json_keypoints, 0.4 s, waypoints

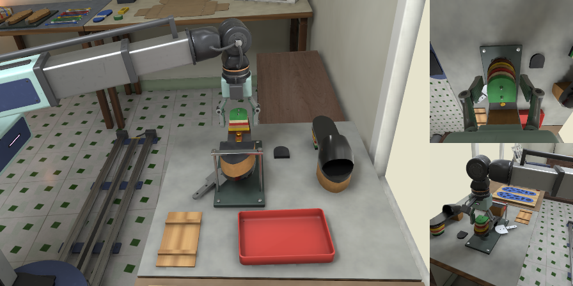R 760 177 869, 0 0 -100, 100 0 0, 72. Camera 801 -654 1386, -11 81 -57, 99 7 -8
{"arm": {"points": [760.2, 177.2, 988.6, 714.2, 177.1, 868.6, 806.0, 177.1, 868.5]}}

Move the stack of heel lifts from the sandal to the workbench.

{"arm": {"points": [759.7, 177.3, 981.5, 714.1, 176.9, 861.4, 805.9, 177.5, 861.6]}}
